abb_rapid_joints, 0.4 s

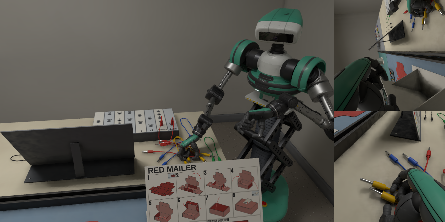R joints 44 8 -45 71 3 -60 89, 642 -5 0, 23 46 -86, 83 -55 -6, 14, tips 17 26 106, 18 67 107, 6 43 74, -10 40 66, -22 39 60. L joints 36 51 -13 115 54 -61 -56, 589 273 275, 75 30 -59, -37 93 0, 18, tips 17 -24 107, 17 -70 108, 6 -44 74, -10 -40 66, -21 -39 59. Torso joints 263. Base. Camera 1446 847 924, -54 -69 -48, -79 61 0
T_ROB_R: MoveAbsJ [43.6,7.7,-44.7,71.0,3.1,-60.0,89.2], vmax, fine, tool0;
T_ROB_R: g_MoveTo 14.0;
T_ROB_R: Set_thumb [17.0,26.1,106.1];
T_ROB_R: Set_index [17.6,66.7,107.1];
T_ROB_R: Set_middle [6.3,43.5,74.3];
T_ROB_R: Set_ring [-10.0,40.0,66.2];
T_ROB_R: Set_little [-21.6,39.4,60.0];
T_ROB_L: MoveAbsJ [36.2,51.1,-12.6,114.8,54.5,-61.4,-55.7], vmax, fine, tool0;
T_ROB_L: g_MoveTo 17.9;
T_ROB_L: Set_thumb [16.9,-24.0,106.6];
T_ROB_L: Set_index [16.8,-69.9,108.0];
T_ROB_L: Set_middle [6.3,-43.9,74.3];
T_ROB_L: Set_ring [-10.1,-40.2,66.0];
T_ROB_L: Set_little [-21.5,-39.0,59.5];
Set_torso [262.8];
Set_base [0.0,0.0,0.0];

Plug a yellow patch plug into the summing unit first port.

T_ROB_R: MoveAbsJ [43.4,7.5,-44.6,70.3,3.6,-59.4,89.2], vmax, fine, tool0;
T_ROB_R: g_MoveTo 9.8;
T_ROB_R: Set_thumb [17.0,31.1,106.1];
T_ROB_R: Set_index [17.3,63.0,108.1];
T_ROB_R: Set_middle [6.3,43.5,74.4];
T_ROB_R: Set_ring [-9.7,40.1,66.4];
T_ROB_R: Set_little [-21.5,39.4,60.1];
T_ROB_L: MoveAbsJ [36.5,51.0,-12.8,114.5,54.5,-61.5,-55.8], vmax, fine, tool0;
T_ROB_L: g_MoveTo 17.8;
T_ROB_L: Set_thumb [16.9,-23.8,106.6];
T_ROB_L: Set_index [16.5,-69.9,107.9];
T_ROB_L: Set_middle [6.3,-43.9,74.2];
T_ROB_L: Set_ring [-10.1,-40.9,66.0];
T_ROB_L: Set_little [-21.2,-39.0,59.6];
Set_base [0.1,0.1,0.0];
